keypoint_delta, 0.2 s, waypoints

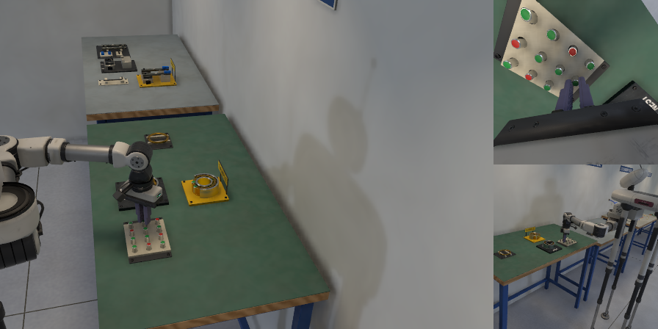R -255 919 1133, 0 100 0, -93 0 38, 13. Base. Camera 955, 3 53 85, 100 -6 0

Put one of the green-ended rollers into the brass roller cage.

R500492500496500502504500498 B500500500
